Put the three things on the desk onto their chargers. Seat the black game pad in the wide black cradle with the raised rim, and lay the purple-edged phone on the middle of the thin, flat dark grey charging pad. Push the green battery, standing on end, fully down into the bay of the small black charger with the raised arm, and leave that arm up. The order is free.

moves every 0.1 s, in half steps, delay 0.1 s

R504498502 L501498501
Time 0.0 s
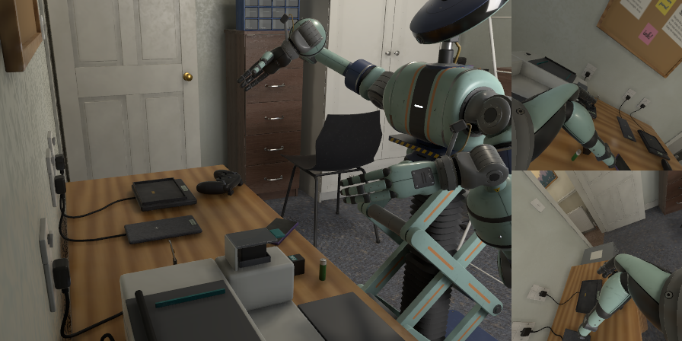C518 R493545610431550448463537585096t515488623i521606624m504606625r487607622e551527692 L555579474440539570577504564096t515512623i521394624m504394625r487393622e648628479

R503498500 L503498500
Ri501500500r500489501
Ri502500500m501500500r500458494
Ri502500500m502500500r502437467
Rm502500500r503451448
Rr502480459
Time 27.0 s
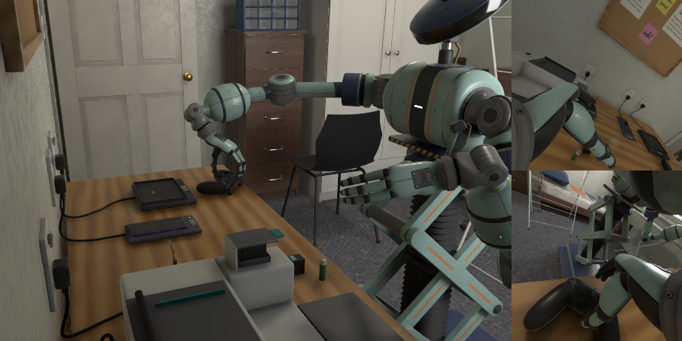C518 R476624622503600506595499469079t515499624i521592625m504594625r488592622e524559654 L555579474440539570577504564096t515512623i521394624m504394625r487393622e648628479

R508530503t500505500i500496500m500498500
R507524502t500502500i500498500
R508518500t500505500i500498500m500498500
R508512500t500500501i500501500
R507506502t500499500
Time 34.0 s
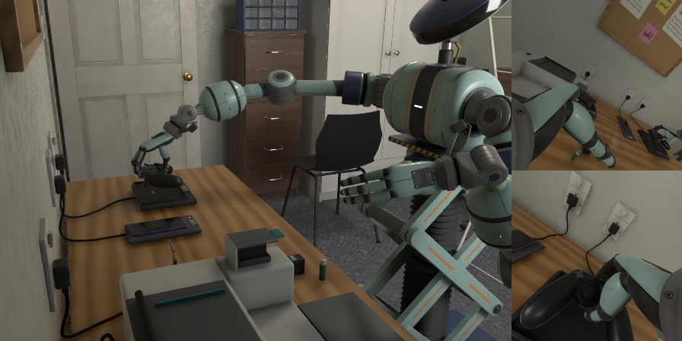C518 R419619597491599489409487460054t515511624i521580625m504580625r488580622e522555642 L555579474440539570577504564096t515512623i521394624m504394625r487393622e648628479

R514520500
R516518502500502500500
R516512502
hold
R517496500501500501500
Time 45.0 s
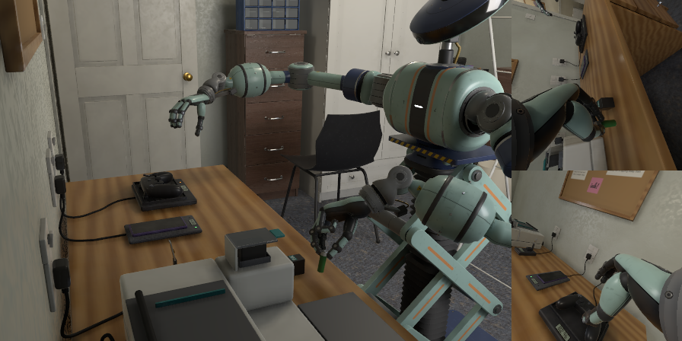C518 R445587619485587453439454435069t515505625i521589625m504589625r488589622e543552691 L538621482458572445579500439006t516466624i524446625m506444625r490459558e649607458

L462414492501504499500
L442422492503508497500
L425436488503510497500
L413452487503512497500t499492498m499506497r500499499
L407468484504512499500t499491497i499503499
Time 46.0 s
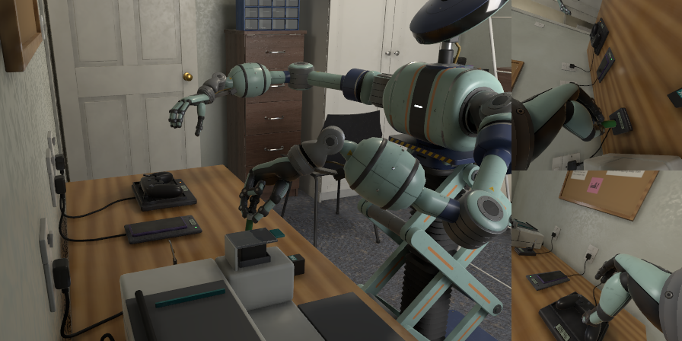C518 R445587619484587453439454435069t515505625i521589625m504589625r488589622e543552691 L496599475453576456568500426005t516466624i523447625m507444625r490457556e610593463

L409534480501508499500
L418540481500506500500
L430544481500504500500
L445542483500504500500
L462534489
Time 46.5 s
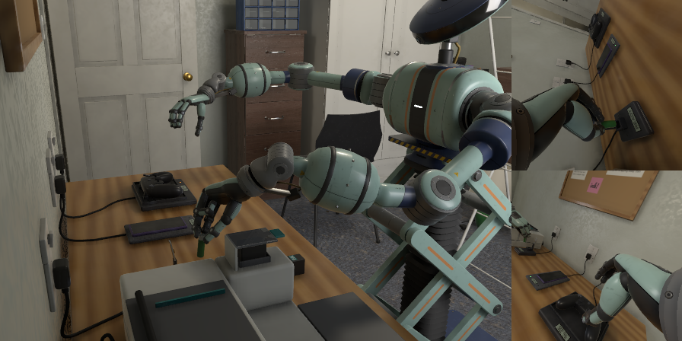C518 R445587619485587453439454435069t515505625i521589625m504589625r488589622e543552691 L473609469451578461563500422005t516466624i523447625m507444625r490457556e592586475

L480524494
L496512498
Lt499491497i500502499m499507497
Lt499493498i500501500m499506498
hold
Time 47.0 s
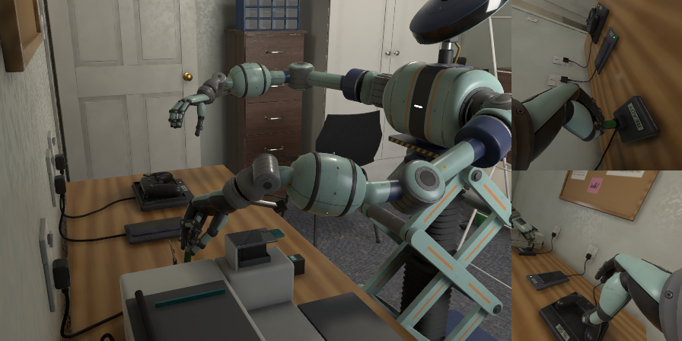C518 R445587619485587453439454435069t515505625i521589625m504589625r488589622e543552691 L468613468451578461563500422006t516466624i524447625m507444625r490457556e586583480

L506498503
L504500504497500497500
L501502507496500496500
L500504506494498497500
L500504506494498497500
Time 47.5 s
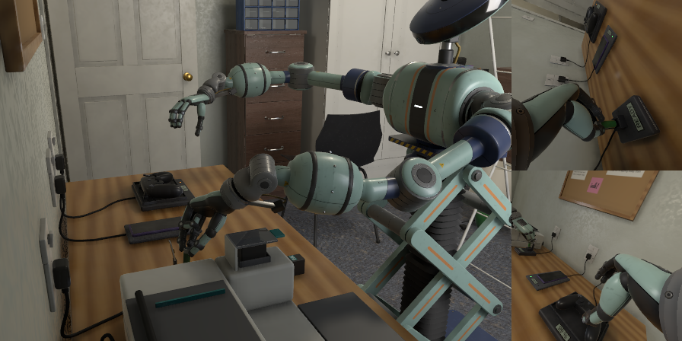C518 R445587619485587453439454435069t515505625i521589625m504589625r488589622e543552691 L467614468453578459563497422006t516466624i524446625m506444626r490457556e584582482

L503504506
L507506504499500499500
L510508502
L508508503
L510508504
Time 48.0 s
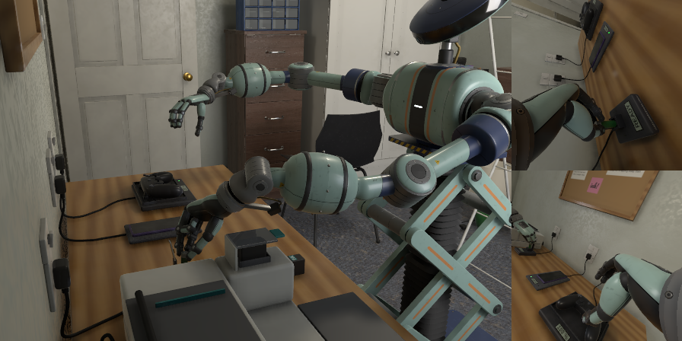C518 R445587619485587453439454435069t515505625i521589625m504589625r488589622e543552691 L465617468454578457563494423006t516466624i524446625m506444626r490457556e582581484

L510508504
L511508503
L510506504
L511506503
L510506504
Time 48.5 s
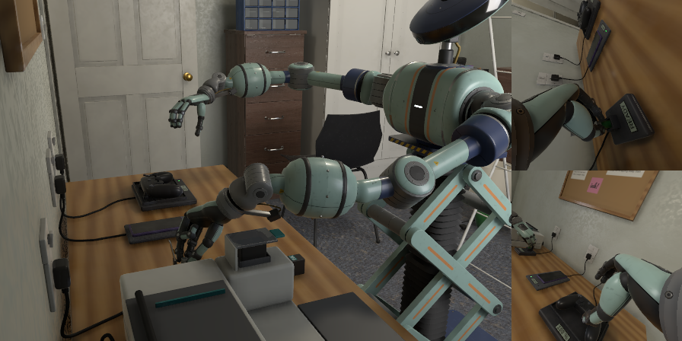C518 R445587619485587453439454435069t515505625i521589625m504589625r488589622e543552691 L465620468454578457563494423006t516466624i524446625m506444626r490457556e582582485

L510508504
L510506504
L513494505t500491497m500507496
Lt501490497i500501499
hold
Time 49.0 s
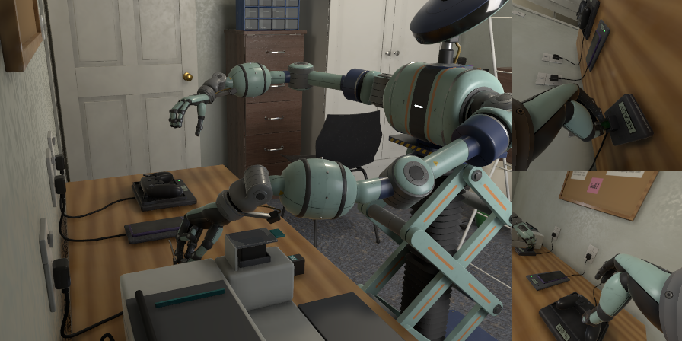C518 R445587620485587453439454435069t515505625i521589625m504589625r488589622e543552691 L465621468454578457563494423006t515466624i524447625m507444626r490457556e582582485

hold
hold
hold
Lt500493498m499506497
Lt500498499i500501500m500502499
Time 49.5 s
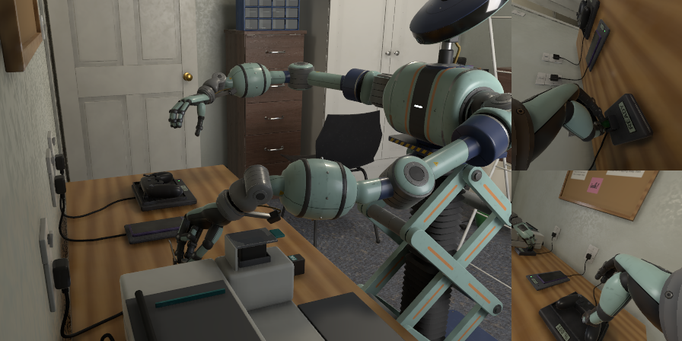C518 R445587619485587453439454435069t515505625i521589625m504589625r488589622e543552691 L465621468454578457563494423005t515466624i524447625m507444625r490457556e582582485

Lt500501500i500499500m500499500
hold
Lt500501500i500498500m500499500
Lm500499500
Lt500503500i500497500m500497500
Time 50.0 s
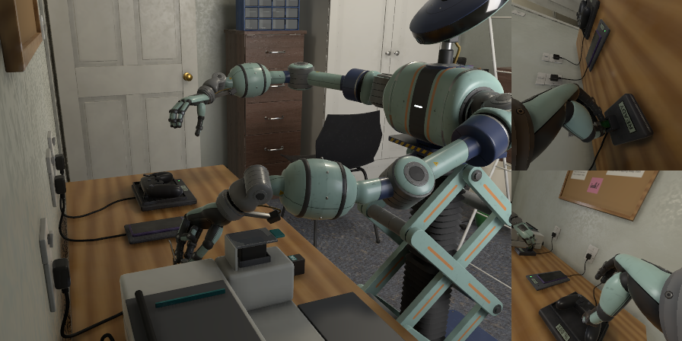C518 R445587619485587453439454435069t515505625i521589625m504589625r488589622e543552691 L465621468454578457563494423010t515468624i524445625m507442626r490457556e582582485

Lt500506500i500491500m500492500r500501503
Lt500505500i500491500r500502506
L511496503t500502500i500493501m500496500r500503507
Lr500501505
Lr500500504
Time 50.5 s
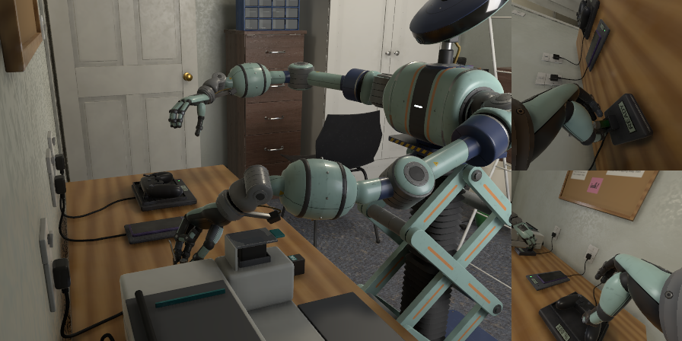C518 R445587619485587453439454435069t515505625i521589625m504589625r488589622e543552691 L465621468454578457563494423023t515473624i524435625m507434626r490460563e582582485

hold
hold
L510478504
L511456506
L515432507501498501500
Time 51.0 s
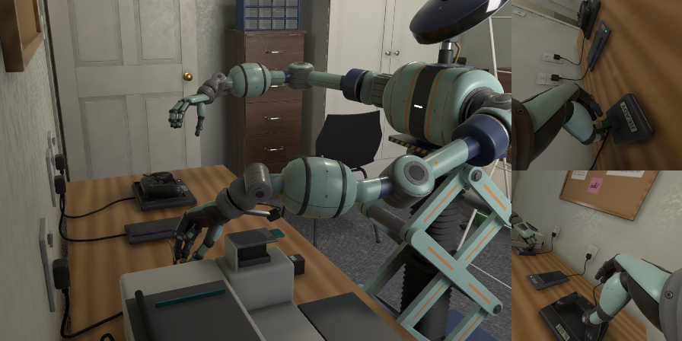C518 R445587619485587453439454435069t515505625i521589625m504589625r488589622e543552691 L465619468454578457563494423023t515473624i524435626m507434626r490459566e582581485

L524422510507494502500
L538422516513490505500
L549430525518488505500
L559440532522484506500
L568446540525482509500
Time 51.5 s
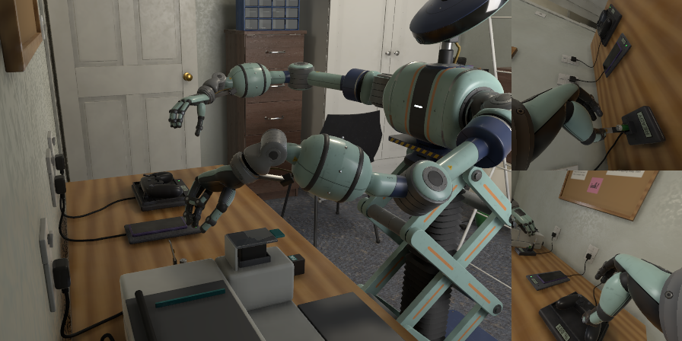C518 R445587619485587453439454435069t515505625i521589625m504589625r488589622e543552691 L473600472455581462569504427023t515473624i524435626m507434626r490459566e588582477

L578456544527482511500
L582462546524484510500
L574472543518488507500
L554480534511494503500
L533490521506498500500
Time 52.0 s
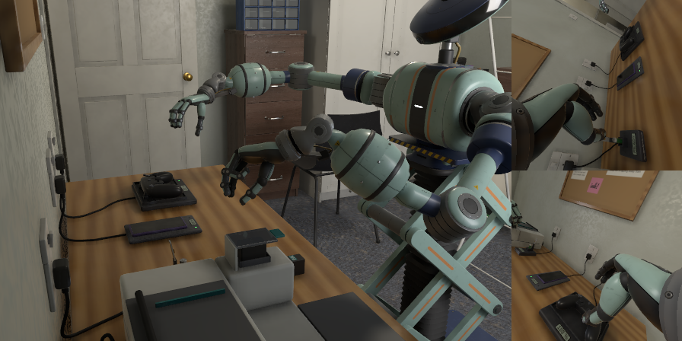C518 R445587619485587453439454435069t515505625i521589625m504589625r488589622e543552691 L492590484453583471577523440023t515473624i524435626m507434626r490459566e602593468

L515496510
L506498503
hold
hold
hold
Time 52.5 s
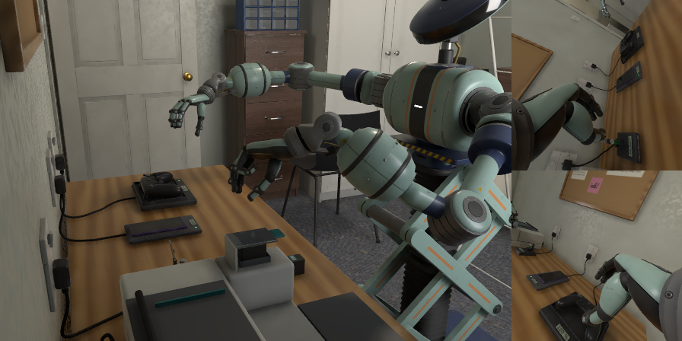C518 R445587619485587453439454435069t515505625i521589625m504589625r488589622e543552691 L495589486453584472577524441023t515473624i524435626m507434626r490459566e604594467

hold
hold
hold
hold
hold
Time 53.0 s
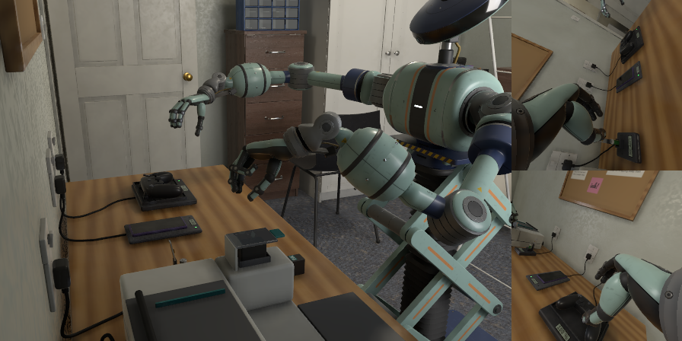C518 R445587619485587453439454435069t515505625i521589625m504589625r488589622e543552691 L495589486453584473577524441023t515473624i524435626m507434626r490459566e604594467

done
